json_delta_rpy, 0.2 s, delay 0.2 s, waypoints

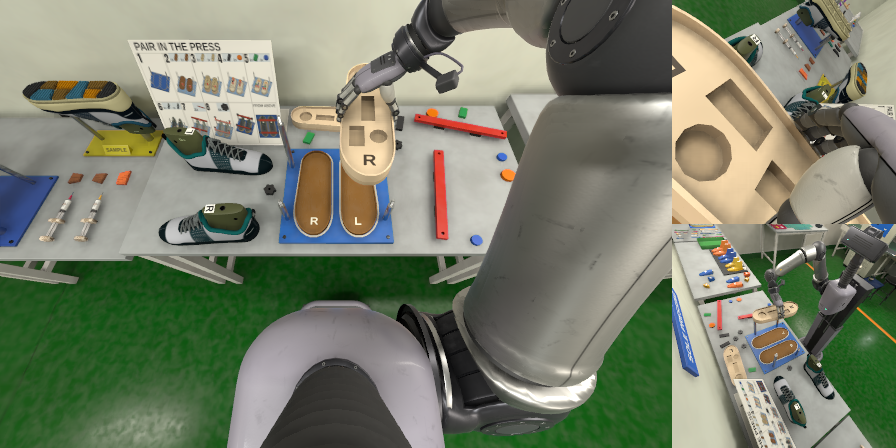R 491 -62 1117, 1 2 -100, 2 100 2, 81, tips 12 -16 100, 18 93 101, 4 91 105, -10 90 102. Base. Head 0 66. Camera 111 -1 1443, 41 0 -91, 0 -100 0

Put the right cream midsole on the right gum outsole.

{"arm": {"position": {"x": 10.0, "y": 110.0, "z": -60.0}, "rotation": {"roll": 0.4, "pitch": 0.0, "yaw": -2.1}, "thumb": {"thumb_x": -2.7, "thumb_y": 7.3, "thumb_z": 2.2}, "index": {"index_x": -0.2, "index_y": -6.7, "index_z": 2.3}, "middle": {"middle_x": -0.4, "middle_y": -8.5, "middle_z": 1.6}, "ring": {"ring_x": 0.0, "ring_y": -7.1, "ring_z": 2.1}}, "base": {"forward": 0.6, "left": 0.2, "turn_left": 0.0}, "head": {"pan": 1.0, "tilt": -0.6}}
